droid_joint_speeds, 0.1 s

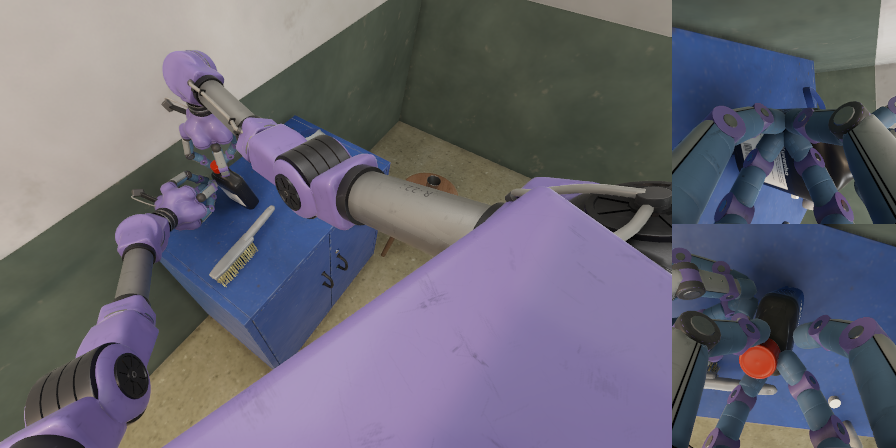R joints 59 -7 33 28 -103 141, 803 -164 193, 13 0 -99, -22 -98 -3, 16, tips 0 -31 180, 25 0 179, -2 5 174, -38 0 181. L joints 40 -14 29 79 -39 126, 814 -103 116, 61 -70 -38, 59 8 80, 6, tips 0 13 178, 11 1 178, -1 -12 178, -12 0 178. Camera 78 -41 839, 47 -33 -82, -57 -82 0

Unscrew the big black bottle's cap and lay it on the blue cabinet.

[0.00, -0.01, 0.01, 0.00, -0.01, 0.01, 0.99, 0.000, 0.000, 0.000, 0.000, 0.000, 0.000, 0.000, 0.000, 0.000, 0.000, 0.000, 0.000, -0.01, 0.01, 0.01, 0.00, -0.01, 0.00, 1.00, 0.000, 0.000, 0.000, 0.000, 0.000, 0.000, 0.000, 0.000, 0.000, 0.000, 0.000, 0.000]
